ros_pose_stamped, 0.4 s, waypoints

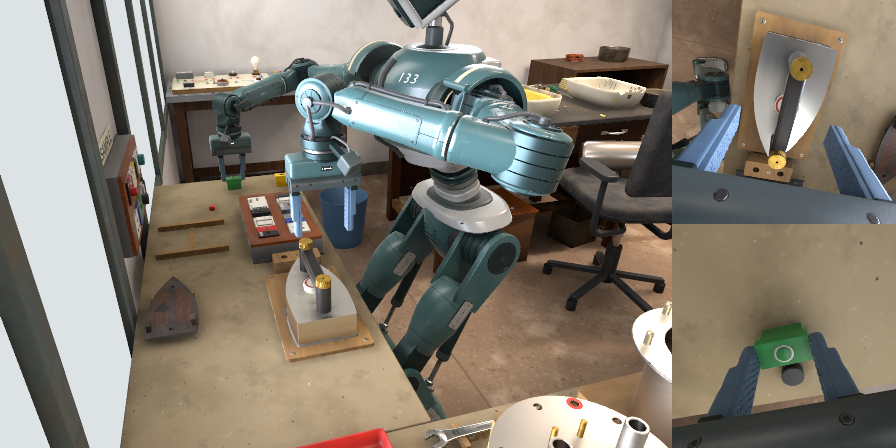R 427 -393 40, 1 -1 -100, 100 -7 1, 45. L 399 297 195, 0 0 -100, 99 -11 0, 75. Base. Camera 649 979 560, -33 -83 -45, -93 37 0
right_pose: {position: {x: 0.4265, y: -0.3928, z: 0.0401}, orientation: {x: 0.733, y: 0.680, z: 0.001, w: 0.007}}
right_gripper: {position: 0.0446}
left_pose: {position: {x: 0.3994, y: 0.2967, z: 0.1952}, orientation: {x: -0.746, y: -0.666, z: -0.002, w: 0.001}}
left_gripper: {position: 0.0747}
base: {forward: 0.0000, left: 0.0000, turn_left: 0.000}

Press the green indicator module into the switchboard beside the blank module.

right_pose: {position: {x: 0.4250, y: -0.3884, z: 0.0456}, orientation: {x: 0.733, y: 0.680, z: 0.001, w: 0.007}}
right_gripper: {position: 0.0359}
left_pose: {position: {x: 0.3996, y: 0.2965, z: 0.1952}, orientation: {x: -0.746, y: -0.666, z: -0.002, w: 0.001}}
base: {forward: 0.0001, left: -0.0001, turn_left: 0.000}
